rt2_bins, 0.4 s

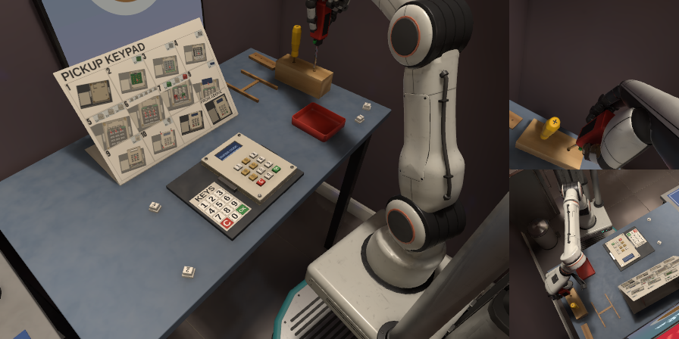R 647 -264 1091, 2 1 -100, 12 -99 -1, 35, tips 17 38 176, 34 95 178, 9 95 178, -14 61 79, -31 60 72. Base. Camera -52 531 1542, 54 -43 -73, -61 -79 1

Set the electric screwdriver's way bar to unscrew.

0 127 128 121 128 128 128 216 128 128 128 128 128 128 128 128 128 128 128 128 128 128 128 128 128 128
